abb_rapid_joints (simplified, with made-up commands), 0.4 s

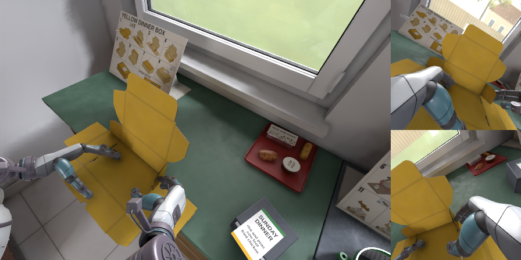R joints 71 12 -58 110 11 -78 125, 702 228 843, 23 80 -55, 81 -47 -35, 61, tips 22 22 153, 29 101 155, 6 105 154. L joints 39 24 26 98 76 -78 15, 690 402 802, 12 -86 -50, -99 -14 2, 119, tips 21 13 152, 30 -130 154, 6 -130 155. Torso joints 370. Base. Camera 551 49 1347, 61 23 -76, 42 -91 6
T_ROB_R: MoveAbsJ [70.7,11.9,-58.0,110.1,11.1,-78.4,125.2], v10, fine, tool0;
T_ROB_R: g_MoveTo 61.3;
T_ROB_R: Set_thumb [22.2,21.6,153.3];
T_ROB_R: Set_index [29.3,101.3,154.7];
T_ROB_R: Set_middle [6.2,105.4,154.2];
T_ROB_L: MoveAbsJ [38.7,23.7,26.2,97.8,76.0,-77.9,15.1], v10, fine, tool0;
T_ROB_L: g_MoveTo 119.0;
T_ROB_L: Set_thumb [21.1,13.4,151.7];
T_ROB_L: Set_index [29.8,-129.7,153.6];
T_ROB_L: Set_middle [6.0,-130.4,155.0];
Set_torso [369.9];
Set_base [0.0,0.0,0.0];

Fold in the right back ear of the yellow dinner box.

T_ROB_R: MoveAbsJ [72.5,6.9,-59.2,103.7,10.0,-77.2,125.4], v150, fine, tool0;
T_ROB_R: g_MoveTo 77.1;
T_ROB_R: Set_thumb [21.7,9.9,153.4];
T_ROB_R: Set_index [29.6,108.8,154.7];
T_ROB_R: Set_middle [6.2,105.9,154.5];
T_ROB_L: MoveAbsJ [39.0,24.1,25.3,96.8,75.3,-78.9,16.7], v20, fine, tool0;
T_ROB_L: g_MoveTo 118.6;
T_ROB_L: Set_thumb [21.1,13.1,151.6];
T_ROB_L: Set_index [29.9,-129.6,153.6];
T_ROB_L: Set_middle [-3.9,-131.2,155.2];
Set_base [-0.1,-0.2,0.0];
